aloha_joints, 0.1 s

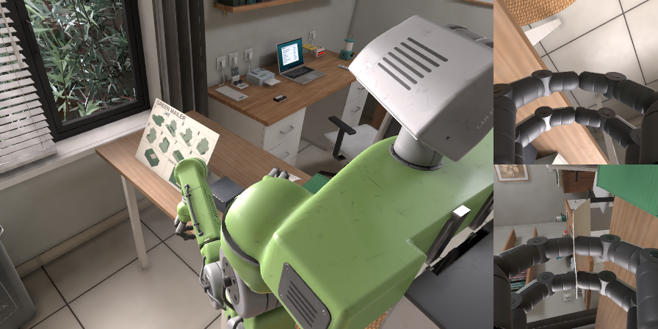R joints -21 2 22 71 64 110 50, 554 -285 171, 35 -92 -17, -6 16 -98, 0, tips 18 -7 130, 18 5 130, -18 6 130, -18 -6 130. L joints -11 -10 69 54 122 146 27, 501 115 141, 0 0 -100, 26 96 0, 0, tips 18 8 130, 18 -5 130, -18 -7 130, -18 6 130. Torso joints 718. Base. Camera -139 406 953, 64 -47 -60, -55 -83 7
[-0.187, -0.177, 1.197, 0.936, 2.123, 2.549, 0.469, 0.00, 0.018, 0.008, 0.130, 0.018, -0.005, 0.130, -0.018, -0.007, 0.130, -0.018, 0.006, 0.130, -0.361, 0.036, 0.378, 1.236, 1.121, 1.926, 0.872, 0.00, 0.018, -0.007, 0.130, 0.018, 0.005, 0.130, -0.018, 0.006, 0.130, -0.018, -0.006, 0.130, 0.718, 0.000, 0.000, 0.000]

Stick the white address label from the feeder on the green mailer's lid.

[-0.185, -0.174, 1.193, 0.935, 2.126, 2.546, 0.469, 0.00, 0.018, 0.007, 0.130, 0.018, -0.003, 0.129, -0.018, -0.004, 0.129, -0.018, 0.004, 0.129, -0.361, 0.040, 0.377, 1.232, 1.121, 1.926, 0.872, 0.00, 0.018, -0.004, 0.127, 0.018, -0.001, 0.126, -0.018, -0.002, 0.126, -0.018, 0.003, 0.125, 0.718, -0.016, -0.039, 0.015]
